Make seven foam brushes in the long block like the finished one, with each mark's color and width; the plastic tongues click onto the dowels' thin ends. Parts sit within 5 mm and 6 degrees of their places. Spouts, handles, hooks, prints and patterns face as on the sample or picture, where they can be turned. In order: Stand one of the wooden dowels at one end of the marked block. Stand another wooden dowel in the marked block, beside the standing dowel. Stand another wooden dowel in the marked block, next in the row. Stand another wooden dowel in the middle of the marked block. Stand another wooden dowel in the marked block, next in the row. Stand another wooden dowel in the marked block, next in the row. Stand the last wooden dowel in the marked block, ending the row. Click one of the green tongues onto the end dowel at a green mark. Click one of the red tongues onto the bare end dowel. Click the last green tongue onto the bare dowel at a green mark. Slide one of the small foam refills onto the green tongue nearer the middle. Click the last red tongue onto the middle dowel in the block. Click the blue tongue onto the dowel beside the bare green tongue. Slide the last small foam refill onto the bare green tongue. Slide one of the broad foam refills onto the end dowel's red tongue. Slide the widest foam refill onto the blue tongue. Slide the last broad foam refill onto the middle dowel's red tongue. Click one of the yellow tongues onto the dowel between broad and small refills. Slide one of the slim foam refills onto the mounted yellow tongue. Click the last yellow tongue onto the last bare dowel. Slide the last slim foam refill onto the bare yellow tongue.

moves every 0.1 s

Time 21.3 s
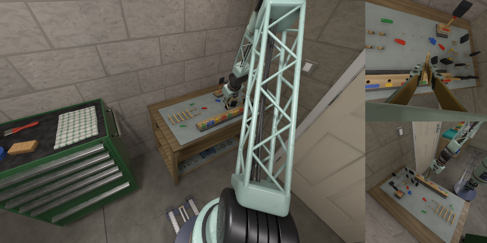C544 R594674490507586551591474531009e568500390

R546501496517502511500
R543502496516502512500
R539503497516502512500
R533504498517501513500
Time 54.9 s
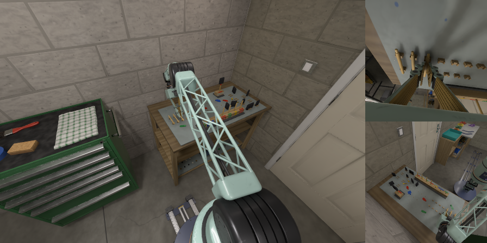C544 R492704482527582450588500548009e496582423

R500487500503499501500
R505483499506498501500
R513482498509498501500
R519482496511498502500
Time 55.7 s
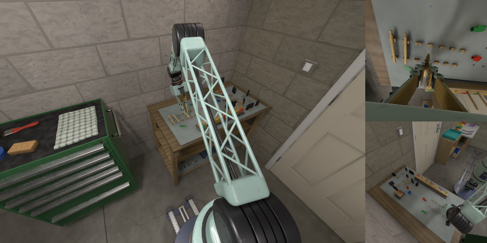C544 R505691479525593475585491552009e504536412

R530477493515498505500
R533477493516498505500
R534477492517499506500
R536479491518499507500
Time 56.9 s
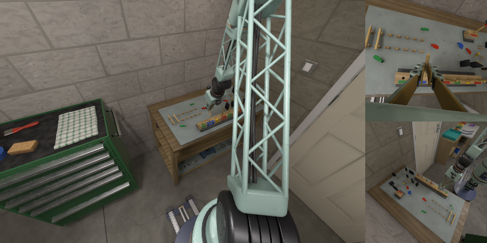C544 R554674467496588548591484537009e551490384

R537502491516505510500
R532503492516505510500
R528505494516505511500
R518509497515504512500
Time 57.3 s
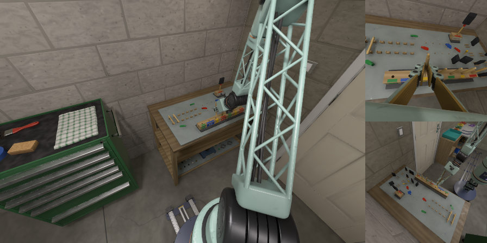C544 R566674464490576565595489528009e571496386

R508513499515502512500
R502512501513501510500
R500510502510501507500
R499506501506500504500
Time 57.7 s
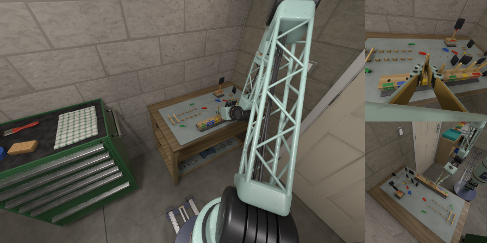C544 R570679463482559579597499523009e584511393

hold
hold
hold
hold
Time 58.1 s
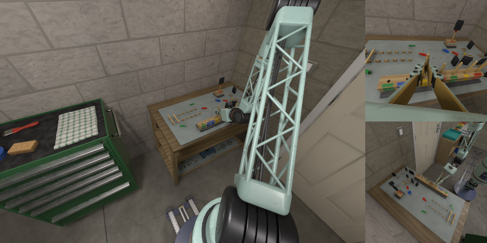C544 R570680463481557580597500523009e586514394

hold
R499503500
R499506500
R500508500
R500509500
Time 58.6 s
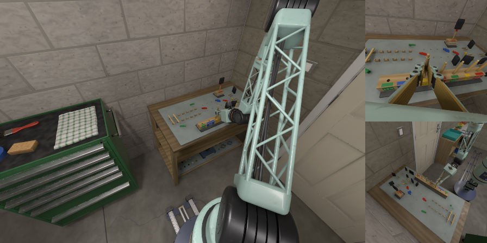C544 R570682463481557580597500523009e586516396

R500513500
R500518500
R500519500
R500517500
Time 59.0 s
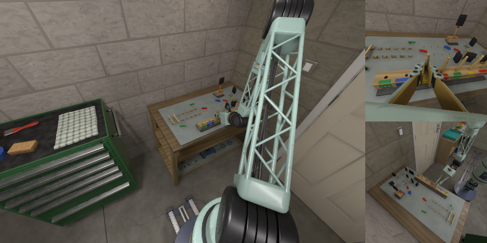C544 R570689463481557580597500523009e587523399

R500512500
R500506500
hold
R500501500
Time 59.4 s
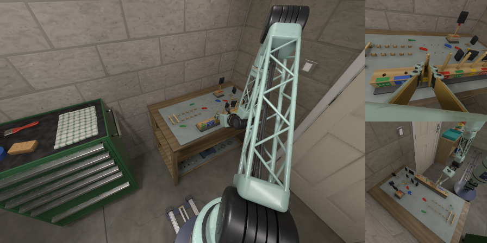C544 R570692463481557580597500523009e588526401

hold
hold
R500500500500500500516
hold
hold
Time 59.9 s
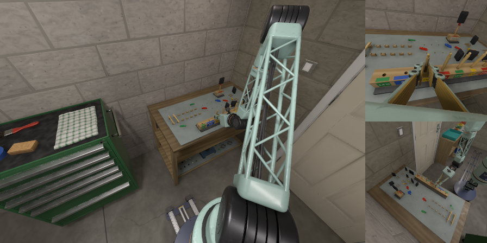C544 R570692463481557580597500523021e588526401

hold
R500499499
R501496496
R502491492499500500500
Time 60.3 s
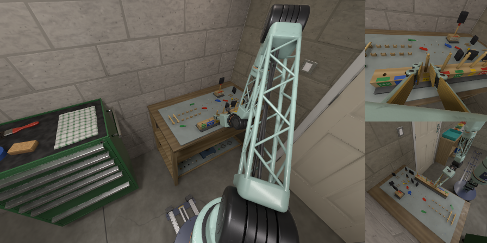C544 R570692463481557580597500523026e588525401

R503486486498500499500
R503482479495500497500
R502481472489500495500
R498480472485499493500
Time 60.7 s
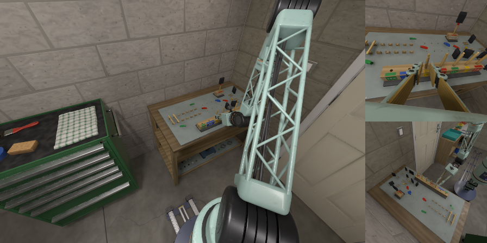C544 R571684454483563576597498523026e586513394

R491480475482497491500
R481481484481496489500
R469480494482494488500
R459480505483493488500
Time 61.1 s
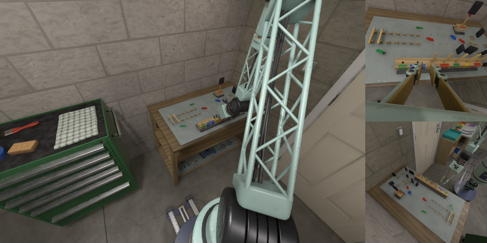C544 R563676447489581558595491531026e568491382

R453480512484492488500
R449480515485493489500
R448480517485494489500
R448480517486494490500
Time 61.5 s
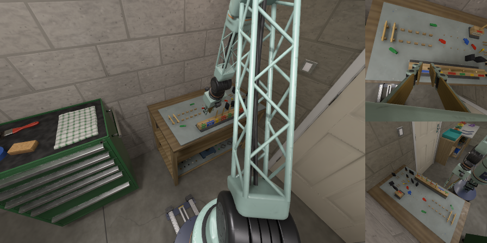C544 R546669452497591541590485542026e542481375

R448480516486495491500
R449480516487496491500
R448481516487497492500
R449483516487498492500
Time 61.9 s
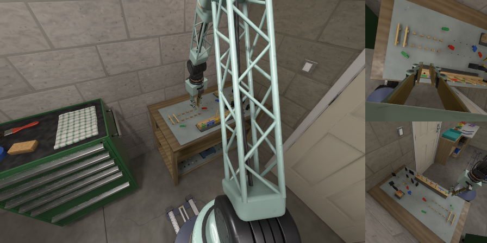C544 R521659460509598519584482552026e523481375

R450483516487499493500
R452487515486500494500
R456493515485501494500
R462503515485502494500
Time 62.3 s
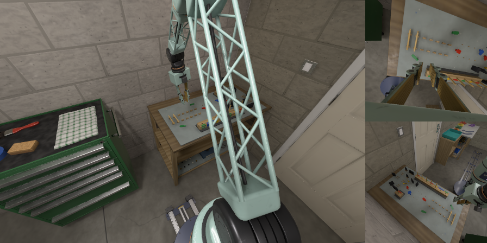C544 R502653465518598501582484555026e506491382

R469511514485504495500
R476517513485504496500
R482523512486504496500
R486527511486504496500
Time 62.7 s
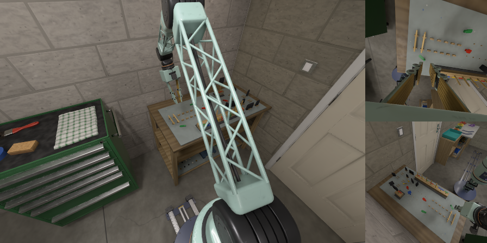C544 R489656471525594478583491554026e496514397

R489530509487504497500
R493533509488504498500
R495534507489504498500
R497539507491504498500
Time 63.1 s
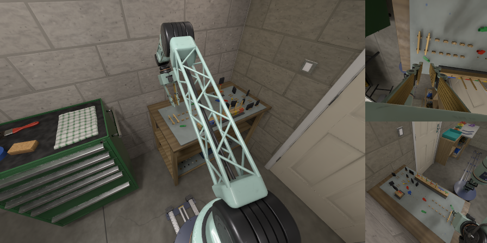C544 R483669475527586457586497550026e491542411

R498546506492503499500
R499549505495502500500
R501549503498501500500
R503541500
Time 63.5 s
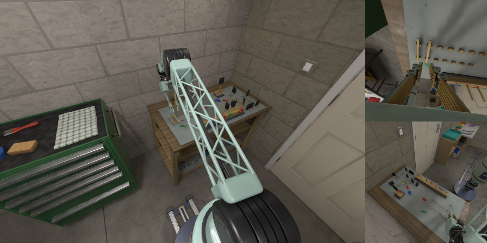C544 R481687477527582449588501548026e490567418

R503530500
R502517500
hold
hold
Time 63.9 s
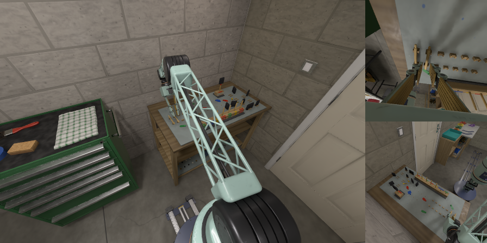C544 R482696477527582449588500548026e490573419

hold
hold
hold
R501504500
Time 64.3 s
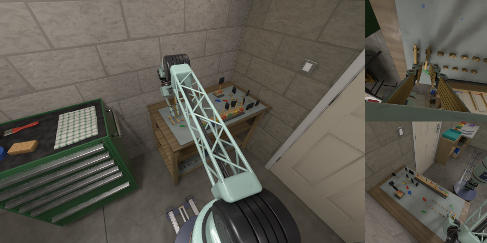C544 R482696477527582450588500548026e490572419

R501509500
R500515500
R500518500
R500516500
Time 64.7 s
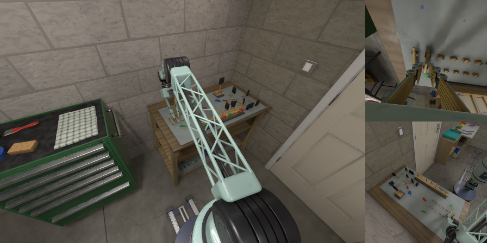C544 R482701477527582450588500548026e490576420

R500512500
R500506500
R500504500
hold
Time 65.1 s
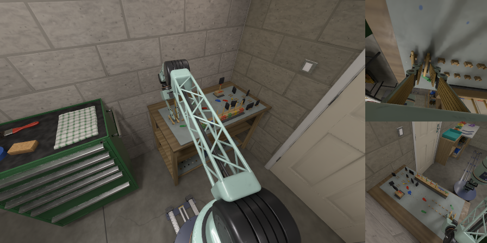C544 R482705477527582450588500548026e490578420

hold
hold
R500500500500500500474
hold
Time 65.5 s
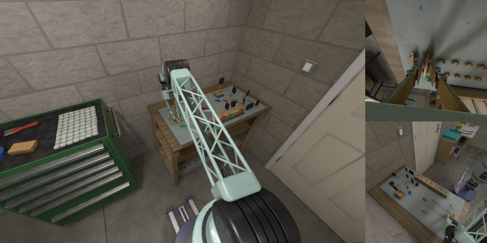C544 R482705477527582450588500548026e490578420

hold
hold
hold
hold
R500499500
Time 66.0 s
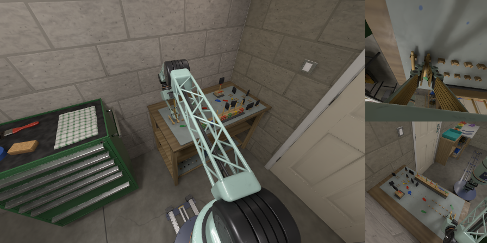C544 R482705477527582450588500548009e490578420

R500498500
R500495500
R500490500502499500500
R502485500505497500500
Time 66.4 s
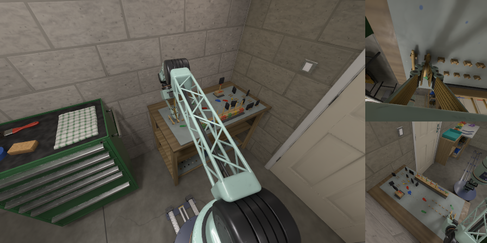C544 R482703477527583451588500548009e490576420

R508482498508496500500
R516481496511495500500
R521480495512494501500
R523479494513494502500
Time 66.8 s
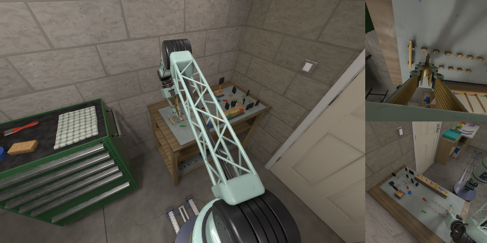C544 R488695476530589465584493554009e491551414

R524479493513494503500
R526478492513494503500
R528477492514493504500
R530477492514493505500
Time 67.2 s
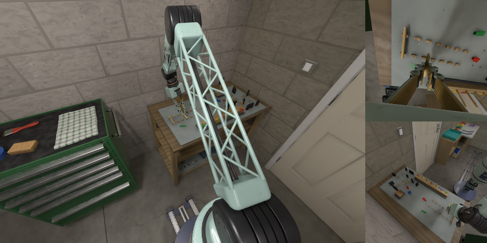C544 R498688473528594483580486559009e498523403

R532477491515494507500
R534479490516495508500
R536481489516495509500
R537484489515495510500
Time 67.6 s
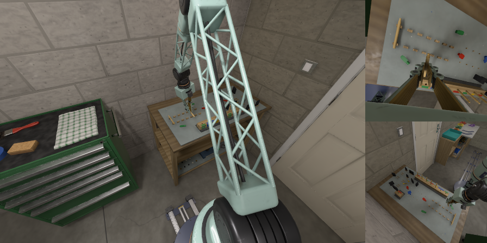C544 R514678468517598512576479562009e513499390

R538489489514497511500
R540493489514498512500
R541496488514499513500
R542498488514500513500
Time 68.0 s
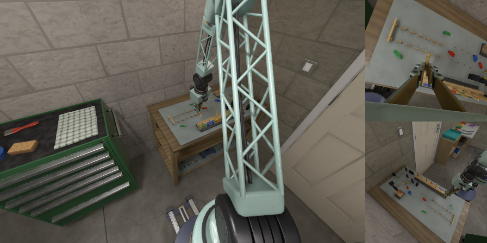C544 R531674463500594534577479560009e533488383

R541501487513502514500
R538501488513502514500
R534502488512502515500
R530503491513503515500
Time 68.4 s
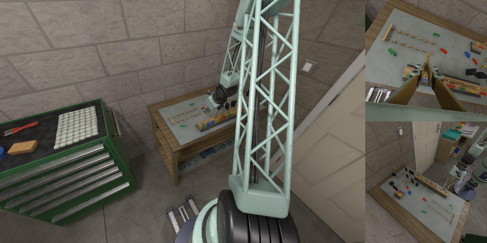C544 R547674457483584551582483554009e556489383

R525505494513503516500
R518507496513502516500
R510511498512501516500
R504513500511501515500
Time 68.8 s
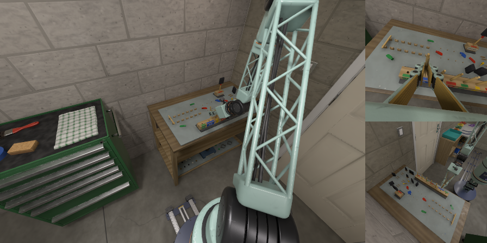C544 R555676455469568566587493548009e578501388

R501512501509501512500
R500508501507500509500
R499504501
hold
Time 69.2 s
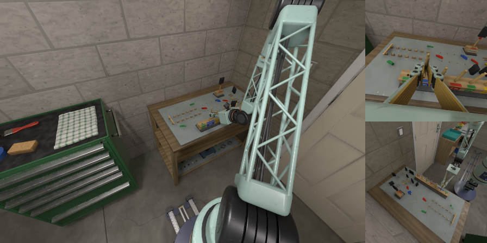C544 R555679455461557572588500547009e588513393

hold
hold
hold
R500503500
R500507500
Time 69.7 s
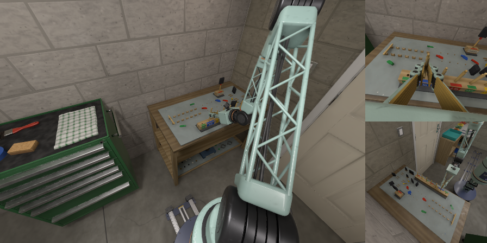C544 R555680455461557572588500548009e588514394

R500509500
R500509500
R500513500
R500518500
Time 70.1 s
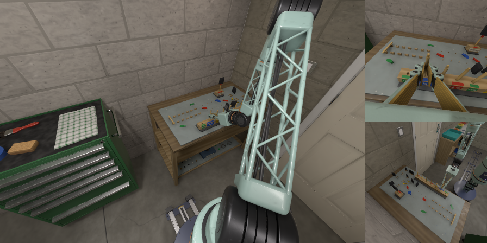C544 R555684455461557572588500548009e589518396

R500521500
R500517500
R500511500
R500506500
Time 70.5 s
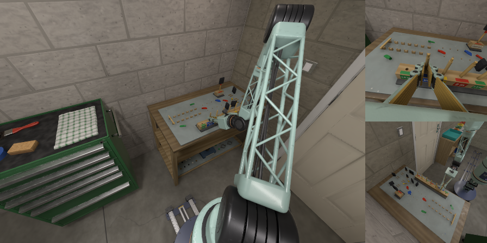C544 R555691455461557572588500548009e591526400

hold
R500501500
hold
hold
R500500500500500500516
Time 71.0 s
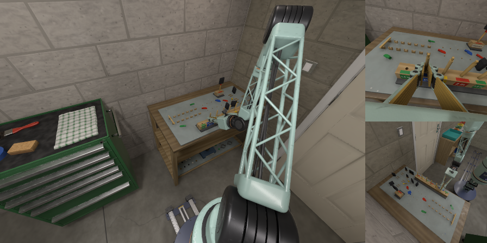C544 R555692455461557572588500548009e590526400

hold
hold
hold
R500499499
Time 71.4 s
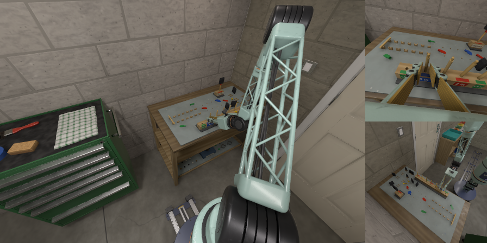C544 R555692455461557572588500548026e590526400

R502496497
R504491493
R506484489499500499500
R506478489497500496500
